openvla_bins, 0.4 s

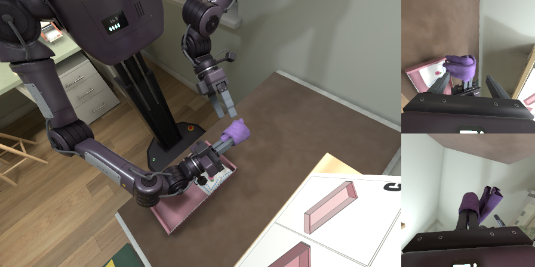R 94 17 565, 81 -56 14, -45 -46 77, 4. L 75 -60 556, 42 89 17, 23 8 -97, 87. Base. Camera 736, -14 -52 -84

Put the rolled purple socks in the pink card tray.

128 128 128 128 128 128 0 138 144 137 126 130 127 201 128 128 128
